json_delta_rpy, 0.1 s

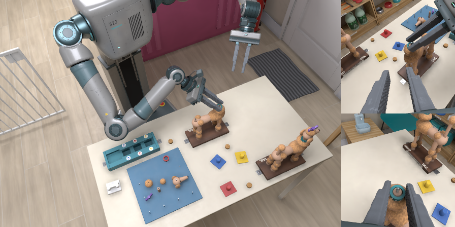R 572 171 1019, 60 48 -64, 63 -77 0, 28. L 518 322 1111, 45 -57 -68, -79 -62 0, 32. Base. Camera 1036 -337 2018, -48 26 -84, 58 81 -8

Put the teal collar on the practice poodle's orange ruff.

{"right": {"position": {"x": -0.8, "y": -0.2, "z": 0.0}, "grip": 0.34}}
